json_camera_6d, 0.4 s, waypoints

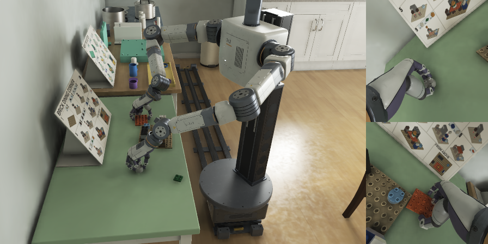R -218 -16 1709, -2 84 54, -99 5 -12, 42, tips 15 7 118, 15 86 119, 6 44 74, -10 40 66, -21 39 59. L -186 186 1374, -2 85 53, 99 -3 9, 24, tips 15 -25 125, 24 -63 126, 6 -65 125, -10 -43 56, -22 -42 51. Base. Camera 918, 3 -84 -53
{"right": {"position": [-0.218, -0.016, 1.709], "rotation": [0.126, 0.535, -0.835, -0.992, 0.050, -0.118], "gripper": 0.042, "thumb": [0.015, 0.007, 0.118], "index": [0.015, 0.086, 0.119], "middle": [0.006, 0.044, 0.074], "ring": [-0.010, 0.040, 0.066], "little": [-0.021, 0.039, 0.059]}, "left": {"position": [-0.186, 0.186, 1.374], "rotation": [-0.098, -0.532, 0.841, 0.995, -0.033, 0.095], "gripper": 0.024, "thumb": [0.015, -0.025, 0.125], "index": [0.024, -0.063, 0.126], "middle": [0.006, -0.065, 0.125], "ring": [-0.010, -0.043, 0.056], "little": [-0.022, -0.042, 0.051]}, "base": [0.000, 0.000, 0.000]}

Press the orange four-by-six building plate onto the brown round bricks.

{"right": {"position": [-0.218, -0.012, 1.712], "rotation": [0.126, 0.534, -0.836, -0.992, 0.049, -0.118], "gripper": 0.043, "thumb": [0.015, 0.007, 0.118], "index": [0.015, 0.086, 0.119], "middle": [0.007, 0.044, 0.075], "ring": [-0.010, 0.040, 0.067], "little": [-0.021, 0.039, 0.060]}, "left": {"position": [-0.186, 0.186, 1.374], "rotation": [-0.098, -0.532, 0.841, 0.995, -0.033, 0.095], "gripper": 0.010, "thumb": [0.018, -0.044, 0.119], "index": [0.022, -0.053, 0.123], "middle": [0.006, -0.056, 0.122], "ring": [-0.010, -0.043, 0.056], "little": [-0.022, -0.042, 0.051]}, "base": [0.000, 0.000, 0.000]}
